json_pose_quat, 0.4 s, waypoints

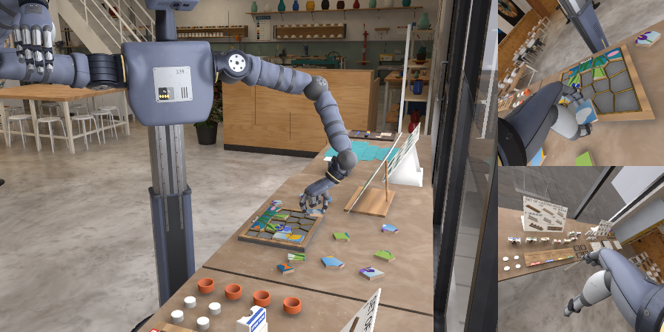R 479 -339 639, 0 0 -100, 100 0 0, 96, tips 15 -12 123, 21 106 124, 4 106 125, -13 107 122, -28 104 102. L 268 464 79, 1 0 -100, 34 94 0, 42, tips 15 -17 124, 24 -74 125, 6 -73 125, -10 -41 58, -22 -41 52. Camera 1532 -256 696, -90 33 -29, 35 94 -1
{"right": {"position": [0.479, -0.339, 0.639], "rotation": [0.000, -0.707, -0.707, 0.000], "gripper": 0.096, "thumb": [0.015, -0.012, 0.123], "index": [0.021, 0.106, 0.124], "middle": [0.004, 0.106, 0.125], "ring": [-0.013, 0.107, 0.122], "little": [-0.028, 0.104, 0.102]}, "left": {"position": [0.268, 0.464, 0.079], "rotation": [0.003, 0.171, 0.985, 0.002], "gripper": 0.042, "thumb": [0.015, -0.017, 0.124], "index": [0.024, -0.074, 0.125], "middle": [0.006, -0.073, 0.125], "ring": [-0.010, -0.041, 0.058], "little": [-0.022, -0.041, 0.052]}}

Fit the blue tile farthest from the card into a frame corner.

{"right": {"position": [0.479, -0.340, 0.638]}, "left": {"position": [0.203, 0.489, 0.059], "rotation": [0.001, 0.312, 0.950, 0.000], "gripper": 0.027, "thumb": [0.016, -0.024, 0.124], "index": [0.023, -0.070, 0.124], "middle": [0.006, -0.070, 0.124], "ring": [-0.010, -0.042, 0.057], "little": [-0.021, -0.041, 0.052]}}
